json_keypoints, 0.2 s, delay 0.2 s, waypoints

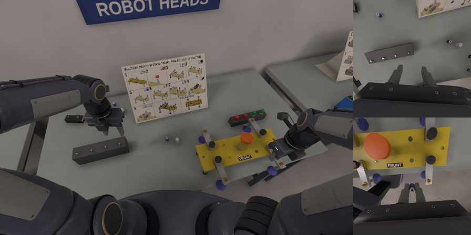R 292 -361 1019, 0 1 -100, 30 -95 -1, 15. L 357 249 1066, 0 0 -100, 0 -100 0, 50. Base. Head 1 54. Camera 44 1 1596, 59 2 -81, 3 -100 0
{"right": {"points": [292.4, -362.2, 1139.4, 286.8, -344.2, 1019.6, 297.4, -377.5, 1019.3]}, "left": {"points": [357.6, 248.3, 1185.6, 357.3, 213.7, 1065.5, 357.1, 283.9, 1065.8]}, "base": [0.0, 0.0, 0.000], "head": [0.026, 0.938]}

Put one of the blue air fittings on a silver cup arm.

{"right": {"points": [293.2, -426.3, 1108.1, 290.0, -416.7, 988.1, 296.0, -436.0, 988.1]}, "left": {"points": [358.1, 248.8, 1185.7, 357.8, 214.0, 1065.6, 357.6, 284.3, 1065.8]}, "base": [0.1, 0.9, 0.000]}
